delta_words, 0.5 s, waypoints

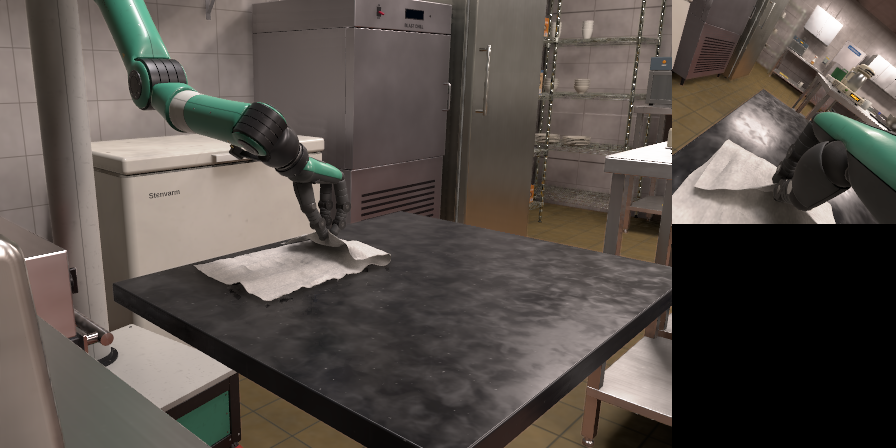R -17 296 1136, 16 98 13, 69 -21 70, 0, tips 21 46 155, 30 61 154, 6 61 155. Camera 1116, 0 25 97, 100 0 0

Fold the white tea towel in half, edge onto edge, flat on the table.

R left 25 down 5 near 30 tipnear 16 tipleft 11t501514496i499493498m500497498
